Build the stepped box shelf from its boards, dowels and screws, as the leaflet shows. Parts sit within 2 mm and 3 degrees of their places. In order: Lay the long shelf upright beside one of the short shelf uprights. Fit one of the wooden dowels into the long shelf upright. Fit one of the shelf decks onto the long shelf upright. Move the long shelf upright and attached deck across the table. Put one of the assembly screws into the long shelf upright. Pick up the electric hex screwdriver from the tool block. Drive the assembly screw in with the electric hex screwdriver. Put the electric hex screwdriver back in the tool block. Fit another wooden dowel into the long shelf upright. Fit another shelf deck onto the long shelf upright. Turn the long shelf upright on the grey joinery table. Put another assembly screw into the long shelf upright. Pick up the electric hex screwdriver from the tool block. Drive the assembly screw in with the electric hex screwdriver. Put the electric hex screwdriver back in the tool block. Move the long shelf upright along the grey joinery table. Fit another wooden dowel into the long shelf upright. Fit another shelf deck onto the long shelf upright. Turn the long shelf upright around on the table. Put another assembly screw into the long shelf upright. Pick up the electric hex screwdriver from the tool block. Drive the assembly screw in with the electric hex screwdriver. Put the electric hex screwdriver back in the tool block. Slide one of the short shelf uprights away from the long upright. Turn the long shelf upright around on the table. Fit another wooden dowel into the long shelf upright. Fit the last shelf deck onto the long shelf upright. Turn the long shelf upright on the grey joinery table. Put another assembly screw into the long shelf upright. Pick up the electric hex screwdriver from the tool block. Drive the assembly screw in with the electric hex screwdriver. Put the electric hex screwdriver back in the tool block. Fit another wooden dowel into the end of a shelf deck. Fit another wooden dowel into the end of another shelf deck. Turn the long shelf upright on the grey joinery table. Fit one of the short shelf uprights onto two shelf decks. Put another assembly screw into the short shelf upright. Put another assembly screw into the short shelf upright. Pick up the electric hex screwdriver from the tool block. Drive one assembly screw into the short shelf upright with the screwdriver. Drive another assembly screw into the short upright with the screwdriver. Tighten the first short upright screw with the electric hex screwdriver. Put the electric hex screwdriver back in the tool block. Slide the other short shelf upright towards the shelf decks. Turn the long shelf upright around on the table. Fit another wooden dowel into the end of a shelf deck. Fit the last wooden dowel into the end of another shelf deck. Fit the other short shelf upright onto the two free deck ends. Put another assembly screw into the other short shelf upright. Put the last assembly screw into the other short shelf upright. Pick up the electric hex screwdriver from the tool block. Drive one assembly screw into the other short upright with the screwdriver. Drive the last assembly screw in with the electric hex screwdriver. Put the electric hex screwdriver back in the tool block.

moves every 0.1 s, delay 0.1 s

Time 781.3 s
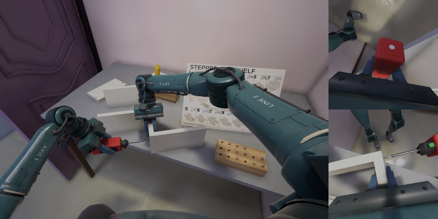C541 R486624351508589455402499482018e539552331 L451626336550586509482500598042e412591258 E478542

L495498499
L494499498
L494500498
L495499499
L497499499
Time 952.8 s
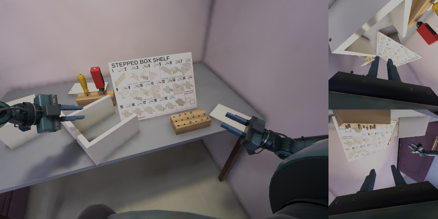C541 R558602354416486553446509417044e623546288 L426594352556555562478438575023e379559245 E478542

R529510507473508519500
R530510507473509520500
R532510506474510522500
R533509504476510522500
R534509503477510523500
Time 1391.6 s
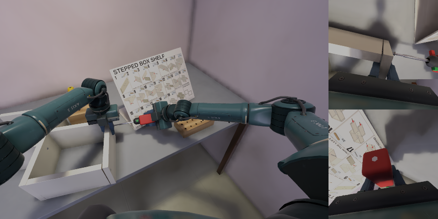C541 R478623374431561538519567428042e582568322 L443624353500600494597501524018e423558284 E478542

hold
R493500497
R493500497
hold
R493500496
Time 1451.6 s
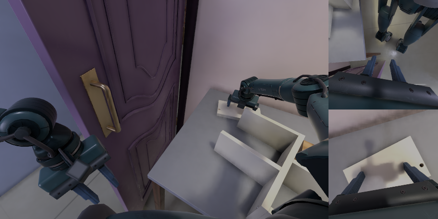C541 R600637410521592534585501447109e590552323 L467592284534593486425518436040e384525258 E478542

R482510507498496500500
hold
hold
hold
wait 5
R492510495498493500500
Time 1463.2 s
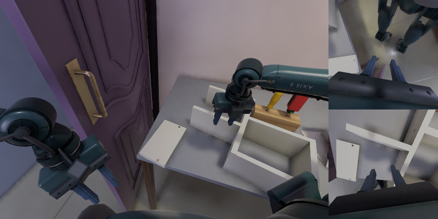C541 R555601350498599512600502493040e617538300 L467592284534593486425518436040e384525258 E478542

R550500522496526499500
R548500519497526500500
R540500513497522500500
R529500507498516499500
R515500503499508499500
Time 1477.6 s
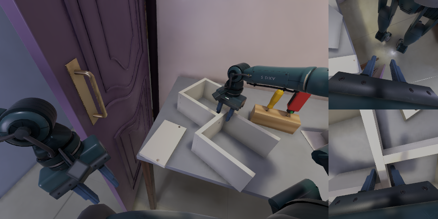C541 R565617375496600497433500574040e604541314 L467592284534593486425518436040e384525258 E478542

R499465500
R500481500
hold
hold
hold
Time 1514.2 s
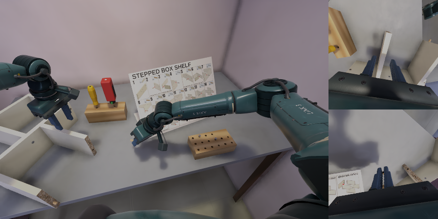C541 R466628344445583509444471423006e571558329 L410601344495600501472500404040e396531272 E478542

R443518506523481508500
R454515506519485506500
R467512505514489504500
R483507504508494502500
hold
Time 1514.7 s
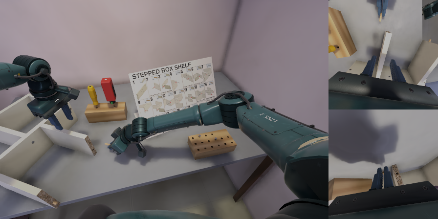C541 R442635345432572517471494405006e550567328 L410601345495600501472500404040e396531272 E478542

hold
R501501501
hold
hold
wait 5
L500514499500500501500
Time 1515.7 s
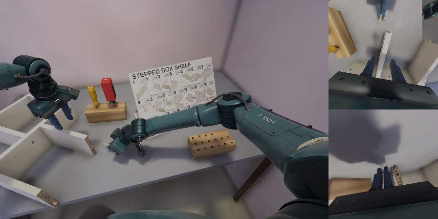C541 R441636346432571517472496404006e548568328 L410601345495600501472500404040e396531272 E478542

L501529498500499502500
L501539498
L501540499
L500541499
L500540500
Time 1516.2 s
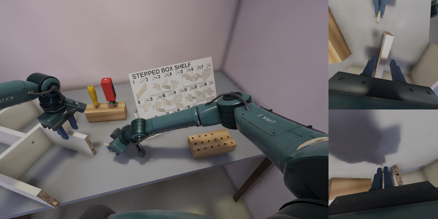C541 R441636346432571517472496404006e548568328 L410616344493600501472499404040e397538274 E478542

L500536500e508516504
L500529500e507514503
L500516500e504509502
L500505500
hold
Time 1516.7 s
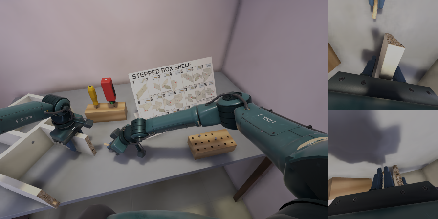C541 R441636346432571517472496404006e548568328 L410632344493600501472499404040e401547276 E478542

hold
L500499500500500500460
hold
L500500500
hold
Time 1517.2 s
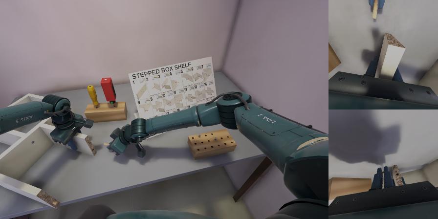C541 R441636346432571517472496404006e548568328 L410632344493600501472499404025e401547276 E478542

hold
hold
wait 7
R495499491
R491498483500501501500
R489497480
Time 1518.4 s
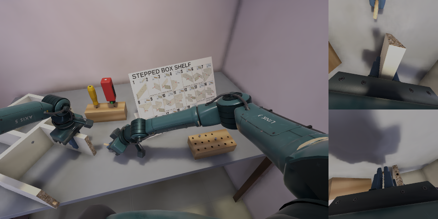C541 R441636344432571517472496404006e548568328 L410632344493600502472500404018e401547275 E478542

R489497483
R488498490
R489500496501500500500
R490500501
R492500502
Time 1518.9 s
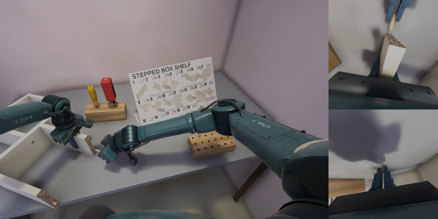C541 R435634337431570518471497404006e544572326 L410632344493600502472500404018e401547276 E478542

R495500502
hold
hold
hold
R498500501 L501500499
R496500501500500501500 L502500499499500499500
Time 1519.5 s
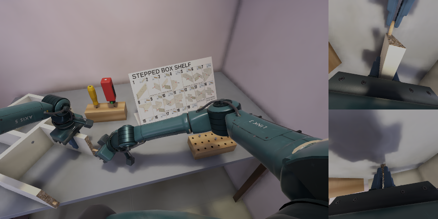C541 R432634338431570519471497404006e542572325 L410632344493600502472500404018e401547276 E478542

R495499502 L504500498
R494499503 L505500498
R493499503 L507500498499500498500
R492499503 L508501497
R490499504 L510501497499500497500
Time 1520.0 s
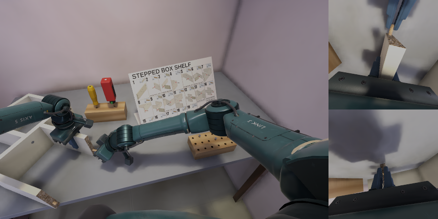C541 R431635338431570518471496404006e540572325 L410632344493600502472500404018e401547275 E478542

R490499504501500502500 L511501497
R491499504
hold
hold
R494499503 L508501497
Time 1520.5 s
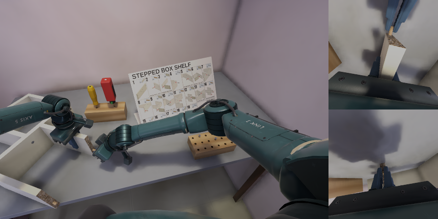C541 R430635338431570518471496404006e539572325 L410632344493600502472500404018e401547276 E478542

R497499502500501500500 L506501498499500498500
R498499501 L503501499499500499500
R500500501 L501500499499500500500
R502500500500500500500 L498500500500500501500
R504500499 L496500501
R504500499500500499500
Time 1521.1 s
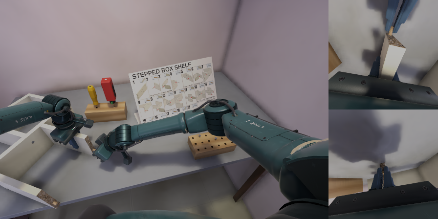C541 R430634338431570518471496404006e539572325 L411632344493600502472500404018e401547276 E478542

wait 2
R502500500 L497500500
R501500501500500500510 L499500500
R500500501500500500509
R500500500
hold
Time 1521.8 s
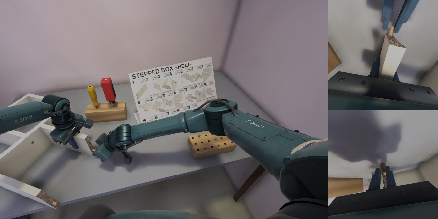C541 R430635339431570518471496404015e539572325 L410632344493600502472500404018e401547275 E478542

hold
hold
hold
R504500499
R508500497
R510500497
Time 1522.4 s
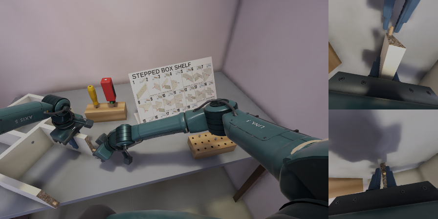C541 R430634338431570518471496404015e540571325 L411632344493600502472500404018e401547275 E478542

R509500497
R505500498
hold
hold
R500500500500500500485
R500500500
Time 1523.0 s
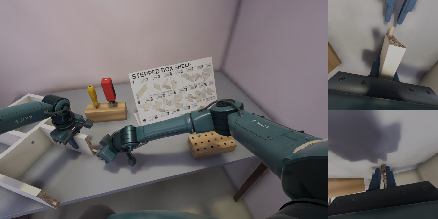C541 R434634337431570518471496404015e544572326 L410632344493600502472500404018e401547275 E478542

hold
hold
hold
hold
hold
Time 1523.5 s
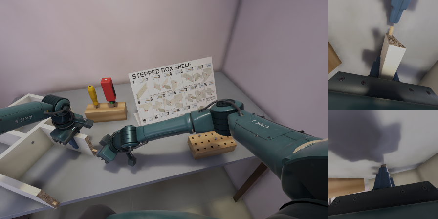C541 R434634337431570518471496404000e544572326 L410632344493600502472500404018e401547275 E478542

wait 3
R497500501
R495500502 L500500500500500500500
R494500502 L501500499
R494500502 L503500499499500499500
R493500502 L505500498
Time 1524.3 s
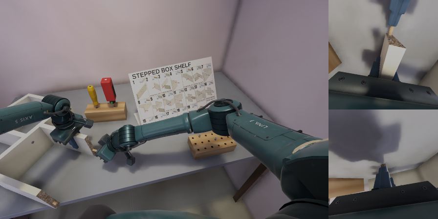C541 R432634338431570518471496404000e542572325 L410632344493600502472500404018e401547275 E478542

R490500503501500501500 L507501498499500498500
R488500504501500502500 L510501497
R488500504 L513500497499501497500
R489500503
hold
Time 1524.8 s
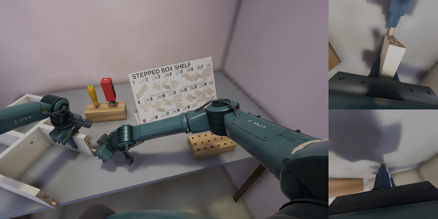C541 R431634338431570518471496404000e541572325 L409632344493600502473500404018e400547275 E478542

R490500503
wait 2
R489500503 L515500496498501496500
L516500496
R488499504 L518500495
R488499504501500503500 L519500495498501495500
R488499504 L521500495
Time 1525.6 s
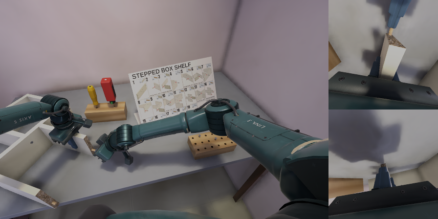C541 R431635338431570518471496404000e540571325 L410632344493600502473500404018e400547275 E478542

R487499504 L522500494498501494500
hold
hold
hold
R493499503501501501500 L517500496498501496500
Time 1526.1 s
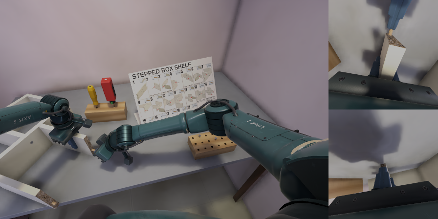C541 R430635338430570518472496404000e540572325 L410632344494600502473500404018e400547275 E478542

R497499501 L512500497499501498500
R501499499500500501500 L507500499499501499500
R504499499500500500523 L503500500500501500522
R504499499 L501500501500500501500
hold
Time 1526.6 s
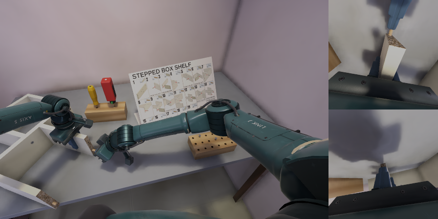C541 R431634338431570518471496404001e541572325 L411632344494600502472500404024e400547275 E478542

hold
hold
hold
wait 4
R501500499 L500499500
R508497497 L500489500
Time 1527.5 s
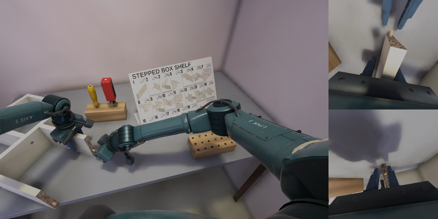C541 R432634338431570519471497404023e542572325 L410632344493600502472500404040e401547276 E478542

R515493496 L500477500
R518486495 L500464500
R516480495 L500457500
R513480496 L499454500
R509484497 L500457500
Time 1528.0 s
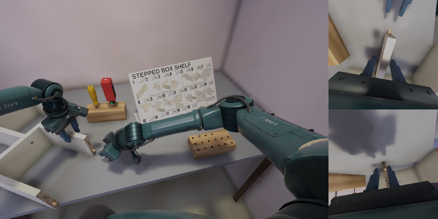C541 R440628336431570519471497404023e550570327 L410615344493600502472500404040e398539274 E478542

R505491498 L500465500
L499476500
L500488500
hold
L500500500
